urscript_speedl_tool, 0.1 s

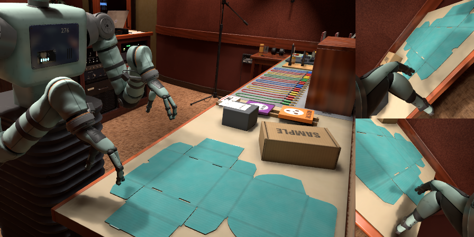R -160 388 618, -3 100 -1, 89 2 -46, 81, tips 13 -10 103, 18 89 104, 3 90 105. L -47 359 959, -1 100 2, -85 -2 52, 81, tips 13 10 103, 18 -89 104, 3 -90 105. Base. Camera 1278, 2 36 93, 100 -4 0

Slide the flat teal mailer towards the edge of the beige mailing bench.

speedl(in_tool([-0.089, 0.231, -0.064, 0.21, -0.17, -0.51]), a=5) # right
rq_move(0) # right
set_thumb([0.000, 0.000, 0.000]) # right
set_index([0.000, 0.000, 0.000]) # right
set_middle([0.000, 0.000, 0.000]) # right
speedl(in_tool([-0.106, -0.246, -0.009, -0.24, -0.15, 0.42]), a=5) # left
rq_move(0) # left
set_thumb([0.000, 0.000, 0.000]) # left
set_index([0.000, 0.000, 0.000]) # left
set_middle([0.000, 0.000, 0.000]) # left
set_base([0.000, 0.000, 0.00])
